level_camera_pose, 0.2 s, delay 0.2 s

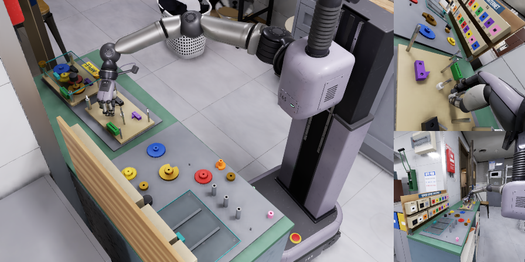R -303 1014 1027, 1 100 -6, -22 -6 -97, 4, tips 12 29 104, 20 45 106, 5 48 105, -8 36 47. Base. Camera 1054, 0 74 68, 100 0 0
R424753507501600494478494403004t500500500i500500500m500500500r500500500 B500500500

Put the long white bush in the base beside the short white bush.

R424752507501600494478494403014t500495500i500506500m500506500r500499500
